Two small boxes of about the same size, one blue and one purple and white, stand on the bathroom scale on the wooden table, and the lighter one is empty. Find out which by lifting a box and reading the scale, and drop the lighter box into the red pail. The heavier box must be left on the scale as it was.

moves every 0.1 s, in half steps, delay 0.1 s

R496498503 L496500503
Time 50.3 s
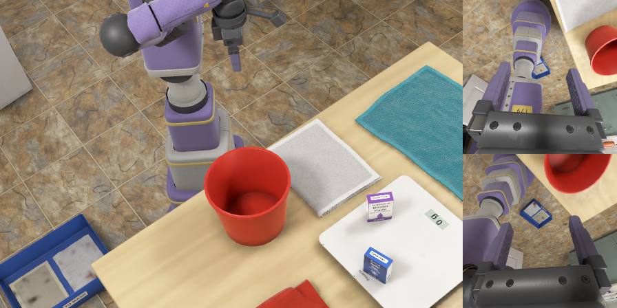C552 R471747501500600500497500400068e417710486 L504748559500600501497501400068e482712609

R499498502501500498500
R510500494507502492500
R524502481516504484500
R540504465524508477500
R556510448531510469500e507552470
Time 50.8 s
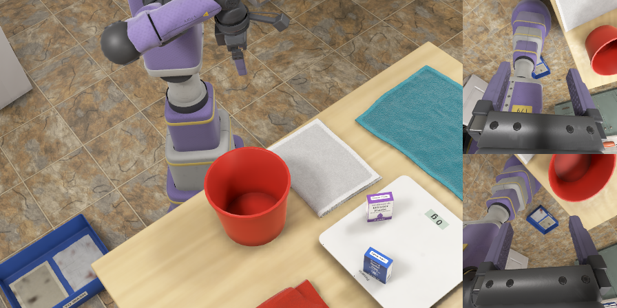C552 R477748496511599512495512401068e418716482 L504748559500600501497501400068e482712609

R571522434535512462500e516564467
R581538423535514462500e528580465
R590562419529514464500e545590468
R597586423520514468500e559588475
R602602435509510475500e575580489
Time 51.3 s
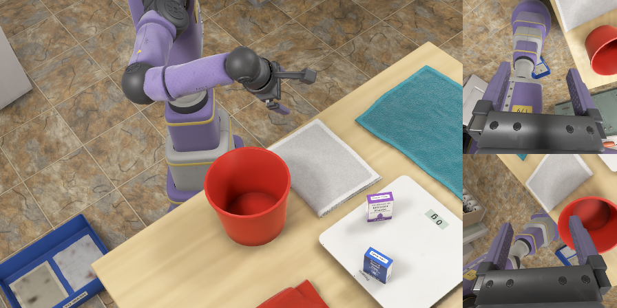C552 R501762475545582537493544410068e427737473 L504748558500600501497501400068e482712610

R602610451496506482500e587572500 L497498505
R598610467483502489500e594560511
R591596479472496494500e595534522
R584572484462492495500e593516530
R570546484457490495500e585508533
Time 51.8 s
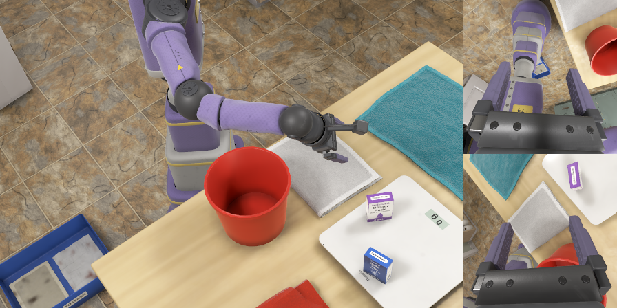C552 R530791465552582522500526403068e451749477 L504748559500600501497501400068e482712610

R558524486458490498500e574502536
R543506487462490498500e560496533
R528496490471492498500e540490527
R514492496483496498500
R502494501492500498500
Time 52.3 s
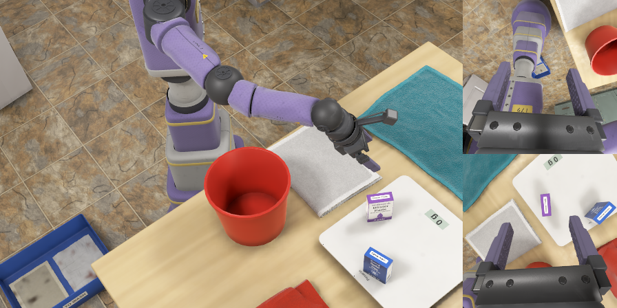C552 R540793461553585505508501400068e463748483 L504748559500600501497501400068e481712610

hold
hold
hold
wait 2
R495500504 L496504503
R495510504e511522508 L496512503e513530493
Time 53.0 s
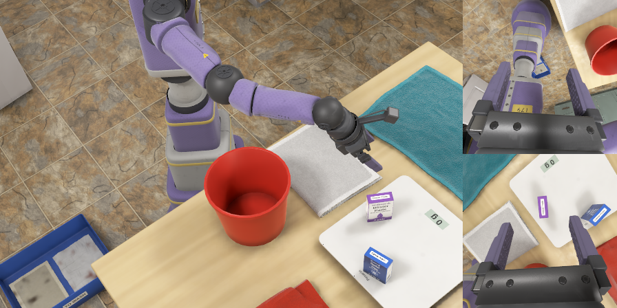C552 R540793461553585504507500400068e463748483 L504748558500600501497501400068e482712610

R494522506e510542508 L497524505e517554493
R494536506e509554505 L498538504e517566493
R495544504e510558508 L496546503e517570493
R495546504500500500500e510554508 L496548503e515566493
R494542506e509550505 L496544503e511558492
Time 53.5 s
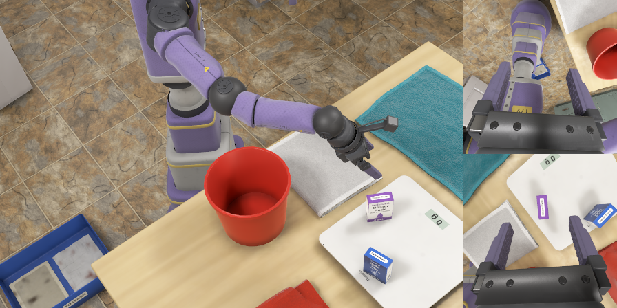C552 R540804461552585504507500400068e463762484 L504760558500600500497500400068e486729610

R494536506e509548505 L495538504e509554491
R494532503e509544505 L495534504e508550490
R495534504e509544505 L496536503e508550490
R495536504e509548505 L496540503e508552490
R495540504e509550505 L498542504e509554491
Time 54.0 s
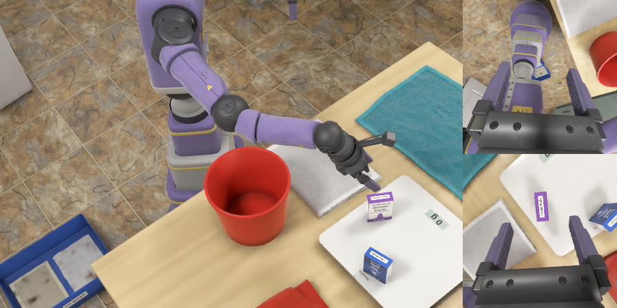C552 R540814461553585504507500400068e463775483 L504769558500600501497500400068e489743609

R494540506e509548505 L496540503e509552491
R494532506e509542505 L496534503e507546492
R495526504e510536503 L495528504e505540491
R495530504e510540503 L495530504e505544491
R495534504e509548505 L496536503e508550490
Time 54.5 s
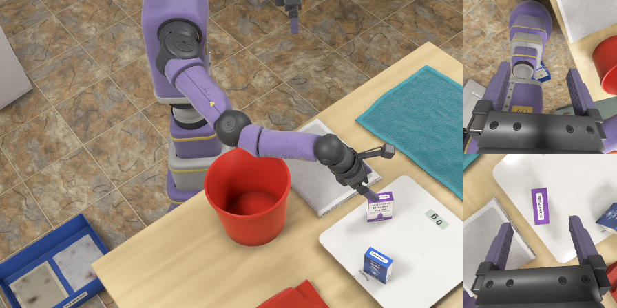C552 R540824461553585504508500400068e463787483 L504779559500600500497500400068e491756609

R495532504e509548505 L496534503e505546491
R495520504e510542503 L496524503e502534492
Re509526505
hold
hold
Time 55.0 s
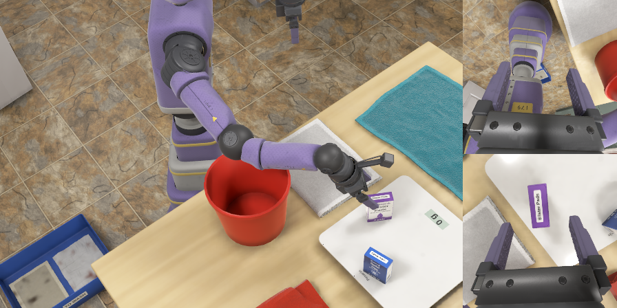C552 R540830461553585504507500400068e463796483 L504786559500600501497501400068e491763608

hold
hold
R498514504
R500530504498500499466
R499540506
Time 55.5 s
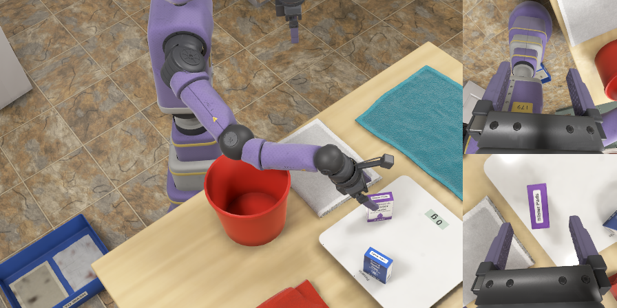C552 R540834462553585504508500400057e463797483 L504786559500600501497501400068e491763608

R499544506
R501540507
R499532506
R497516505
hold
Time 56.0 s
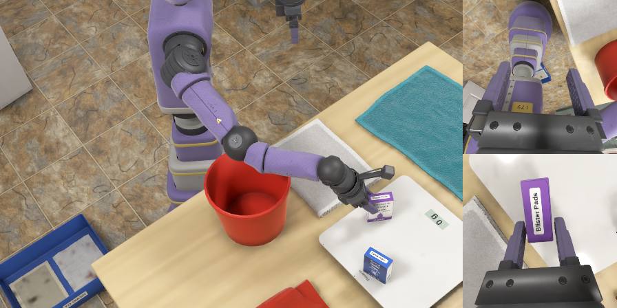C552 R541843462553585504508500400034e465801486 L504786559500600501497501400068e491763608

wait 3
R494498503500500500497
hold
R495496504
R495496504500500500497
R495498504500500500497
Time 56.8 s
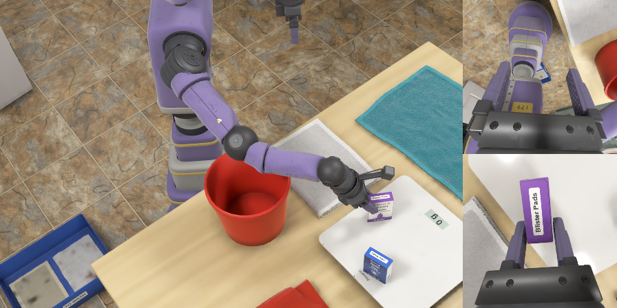C552 R541843462553585504508500400029e465800486 L504786559500600501497501400068e491763608

R495498504500500500497
R495496504498500499497
R495496504498500499497
hold
R495498504501500498497
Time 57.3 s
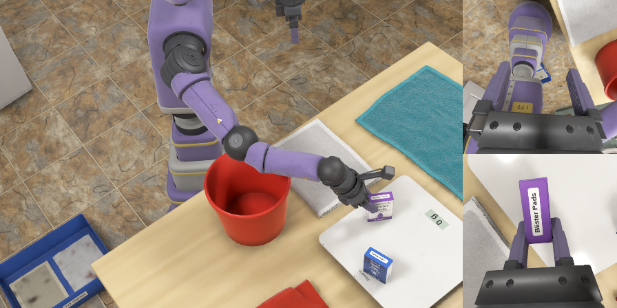C552 R541843462553585503508499400025e465800486 L504786559500600501497501400068e491763608

R494490506
R494478506500500500500
R494464503
R494448503
R494448503
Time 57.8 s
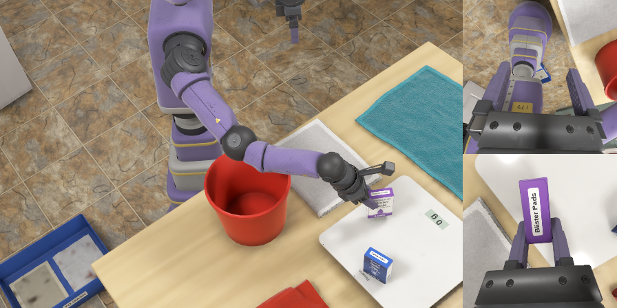C552 R541836462553585504508500400025e464798484 L504786559500600501497501400068e491763608

R495460504
R495474504
hold
hold
hold
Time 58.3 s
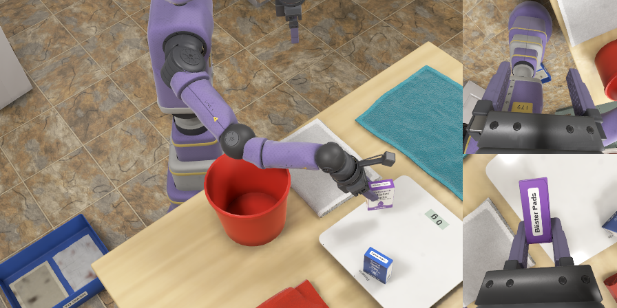C552 R541830462553585504508500400025e464796483 L504786559500600501497501400068e491763608

hold
hold
R493496508
R492496510
hold
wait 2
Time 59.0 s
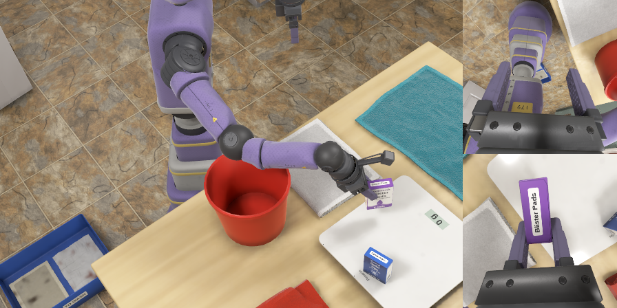C552 R540830463553585504508500400025e463796483 L504786559500600501497501400068e491763608

R486484504501500503500
R474470506500500504500
R459454507499500506500
R447438510500500509500
R440426510500500512500
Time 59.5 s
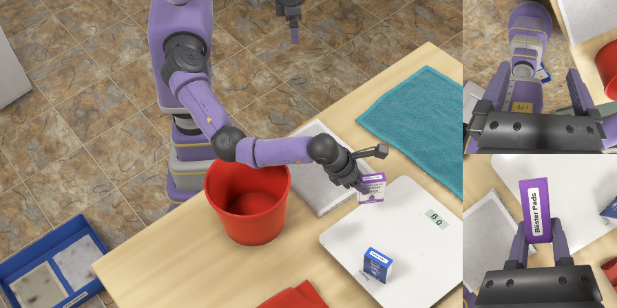C552 R533820463549587504508500400025e457793479 L504786558500600501497501400068e491763608

R437420511499500513500
R434420512499500513500
R430422512499500513500
R420432513499500513500
R410448514502500513500
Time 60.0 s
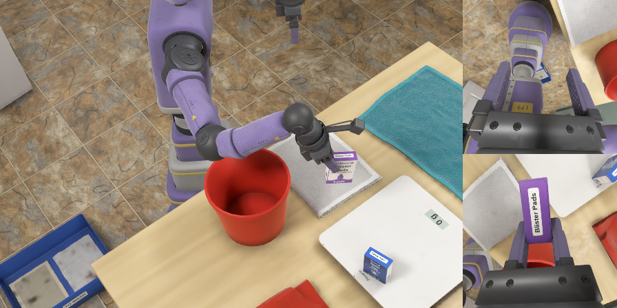C552 R514800466537593502507499400025e449784475 L504786559500600501497501400068e491763608

R403466515502500513500
R396484516499498513500
R393494517499498513500e399448502
R393498517501500514500
R393500517501500514500
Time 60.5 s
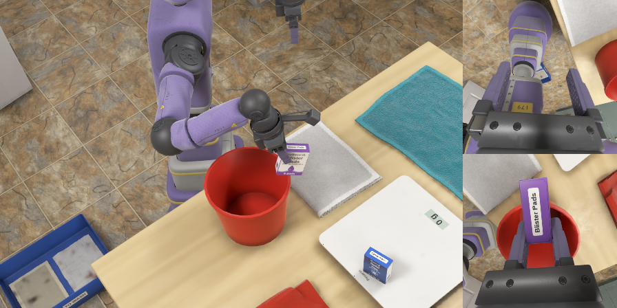C552 R486795469526597502507500400025e423772475 L504786559500600501497501400068e491763608

R397506517499500513500
R414524515500500512500 L496500503
R435542510
R460558506500500504500
R482566504
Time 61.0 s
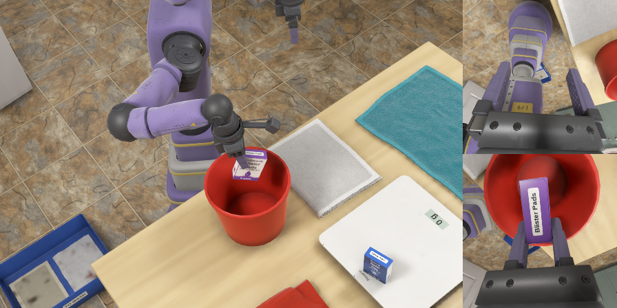C552 R467805472518598501507500400025e404768482 L503786559500600501497501400068e491763608

R494570503
R496570503
R496568503
R498564504
R498550504
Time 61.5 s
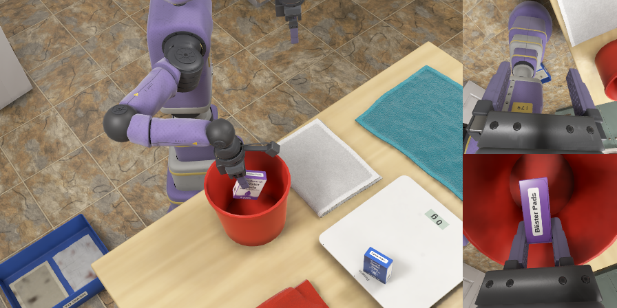C552 R466825472517598502507500400025e403770482 L504786559500600501497501400068e491763608

R496534503e508510493
R496516503e506512494
hold
hold
R499498502
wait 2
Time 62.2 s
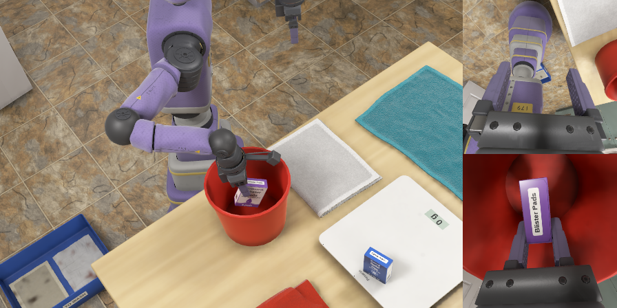C552 R466830472517599501507500400025e403772482 L504786559500600501497501400068e491763608

R499498502
R500498500
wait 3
R497498501500500500540
R499498502500500500540
R498498504500500500540
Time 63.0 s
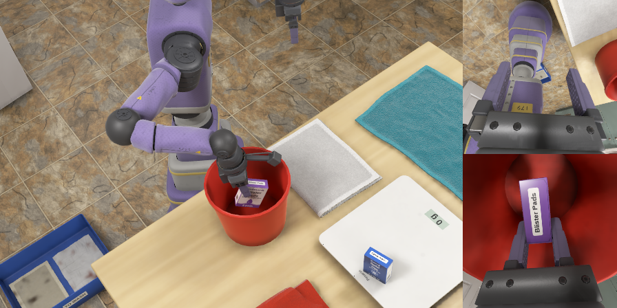C552 R466830472517599502507500400031e404772481 L504786559500600501497501400068e491763608

R496498503500500500530
hold
R499498502
R501490503
R501478503
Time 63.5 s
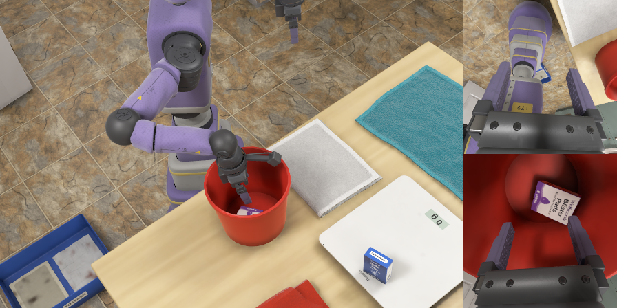C552 R467829472517599502507500400065e404772481 L504786559500600501497501400068e491763608

R504458502
R506436501
R508424502
R511420501
R509432500
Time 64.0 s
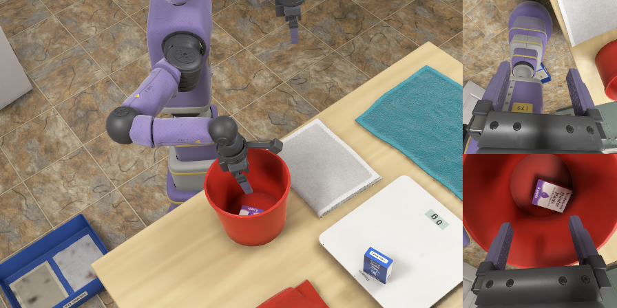C552 R468814471517599501507500400068e405770481 L504786559500600501497501400068e491763608

R506452501
R502472501
R499488502
hold
hold
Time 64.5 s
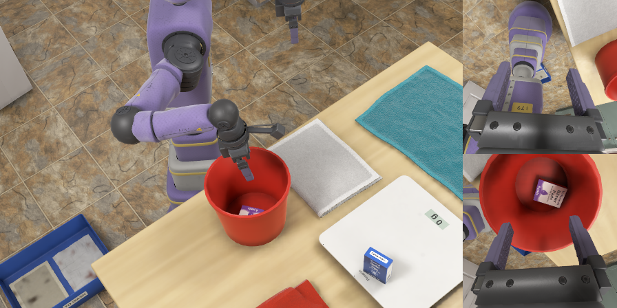C552 R470805471517599502507500400068e407769480 L504786559500600501497501400068e491763608

hold
R498498504
hold
hold
hold
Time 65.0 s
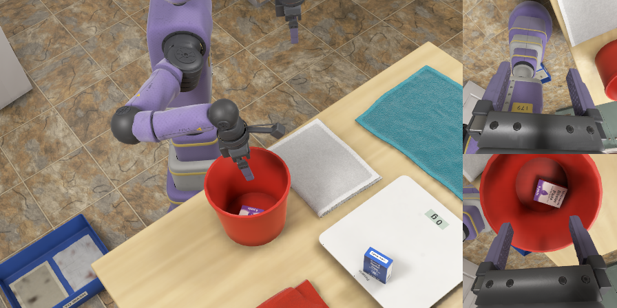C552 R470805471517599502507500400068e407769480 L504786559500600501497501400068e491763608

hold
hold
hold
hold
hold
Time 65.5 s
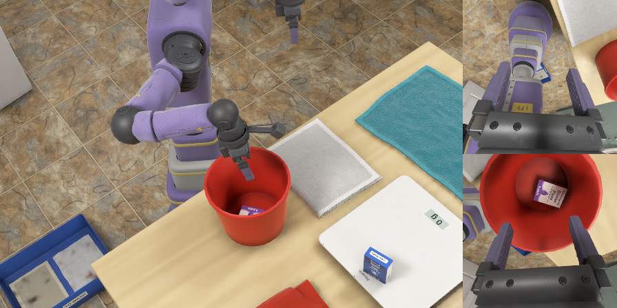C552 R470805471517599502507500400068e407769480 L504786559500600501497501400068e491763608

done
